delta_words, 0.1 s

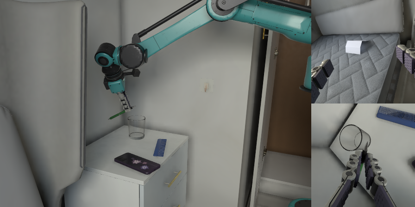R -114 298 1097, 22 85 48, 6 47 -88, 8. L 399 72 404, -94 29 -15, -11 14 98, 116. Camera 468, 0 25 97, 100 -1 0

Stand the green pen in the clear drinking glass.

R right 19 up 31 away 39 tipaway 2 ccw 18 tipright 14 close 2 L tipaway 0
